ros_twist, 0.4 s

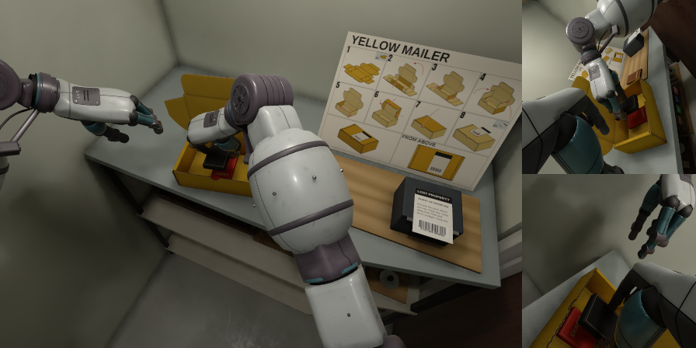R 761 -1 951, 31 1 -95, 4 100 3, 32, tips 22 22 153, 22 92 155, 9 56 79. L 724 158 1033, 38 -4 -92, -30 94 -16, 38, tips 21 -18 153, 21 -98 155, 8 -54 93. Base. Camera 337 -177 1463, 58 9 -81, 14 -99 -1

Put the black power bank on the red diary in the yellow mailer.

right_twist: {linear: {x: 0.016, y: 0.001, z: -0.108}, angular: {x: 0.00, y: 0.00, z: 0.00}}
right_gripper: {position: 0.017}
right_thumb: {thumb_x: 0.000, thumb_y: -0.006, thumb_z: 0.002}
right_index: {index_x: -0.001, index_y: 0.003, index_z: 0.001}
right_middle: {middle_x: 0.000, middle_y: 0.000, middle_z: 0.000}
left_twist: {linear: {x: 0.000, y: 0.000, z: 0.000}, angular: {x: 0.00, y: 0.00, z: 0.00}}
left_gripper: {position: 0.038}
left_thumb: {thumb_x: 0.000, thumb_y: 0.000, thumb_z: 0.000}
left_index: {index_x: 0.000, index_y: 0.000, index_z: 0.000}
left_middle: {middle_x: 0.000, middle_y: 0.000, middle_z: 0.000}
cmd_vel: {linear: {x: 0.000, y: 0.000}, angular: {z: 0.000}}
